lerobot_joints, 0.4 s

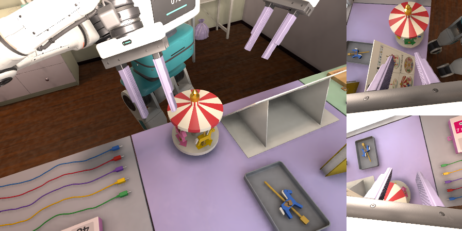R joints 122 76 -88 132 -85 101 104, 388 -325 316, 41 -10 -91, -71 -66 -25, 60. L joints 86 30 -59 93 -72 93 -35, 442 26 311, -11 -53 -84, -98 21 0, 52. Torso joints 329. Base. Camera 643 -498 629, -51 43 -75, 72 69 -9
{"right_j1.pos": 122.0, "right_j2.pos": 75.6, "right_j3.pos": -87.7, "right_j4.pos": 131.7, "right_j5.pos": -85.4, "right_j6.pos": 100.7, "right_j7.pos": 104.3, "right_grip.pos": 47, "left_j1.pos": 85.8, "left_j2.pos": 30.4, "left_j3.pos": -59.1, "left_j4.pos": 93.0, "left_j5.pos": -71.6, "left_j6.pos": 92.8, "left_j7.pos": -35.2, "left_grip.pos": 41, "t1.pos": 329.4, "forward.pos": 0.0, "left.pos": 0.0, "turn_left.pos": 0.0}

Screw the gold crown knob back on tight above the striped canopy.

{"done": true}
